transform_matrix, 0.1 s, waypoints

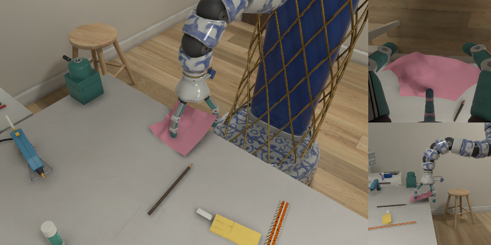R 618 -24 8, 7 0 -100, 46 89 3, 126, tips 0 -70 146, 60 35 146, -64 37 145. Camera 1129 370 618, -56 -46 -69, -64 77 1
matrix: -0.885 0.460 0.067 0.618 0.461 0.888 -0.004 -0.024 -0.061 0.027 -0.998 0.008; gripper: 0.126; thumb: 0.000 -0.070 0.146; index: 0.060 0.035 0.146; middle: -0.064 0.037 0.145

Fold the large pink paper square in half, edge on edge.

matrix: -0.887 0.460 -0.047 0.619 0.461 0.887 -0.006 -0.026 0.039 -0.026 -0.999 0.014; index: 0.061 0.035 0.146; middle: -0.063 0.037 0.146
